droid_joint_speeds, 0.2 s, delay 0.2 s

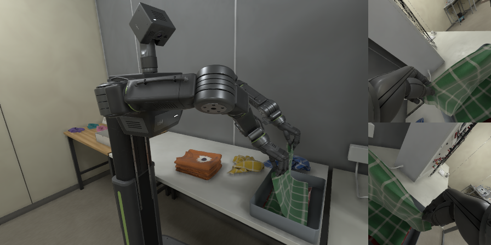R joints 96 -1 -121 90 52 -70 120, 533 73 196, 10 3 -99, 98 -18 9, 0, tips 15 34 105, 19 43 106, 5 40 105, -10 38 102, -23 40 92. L joints 99 60 -123 99 55 -30 50, 580 294 208, 9 -2 -100, -97 21 -9, 0, tips 13 -42 104, 18 -48 107, 3 -37 105, -11 -38 102, -23 -40 91. Torso joints 813. Base. Camera 514 -581 547, -46 85 -25, 88 47 -6

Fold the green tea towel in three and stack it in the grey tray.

[-0.34, 0.01, 0.10, 0.03, -0.30, -0.22, 0.05, 1.00, 0.000, 0.000, 0.000, 0.000, 0.000, 0.000, 0.000, 0.000, 0.000, 0.000, 0.000, 0.000, 0.000, 0.000, 0.000, -0.26, 0.10, 0.06, 0.07, -0.43, 0.06, 0.28, 1.00, 0.000, 0.000, 0.000, 0.000, 0.000, 0.000, 0.000, 0.000, 0.000, 0.000, 0.000, 0.000, 0.000, 0.000, 0.000, 0.008, 0.000, 0.000, 0.00]
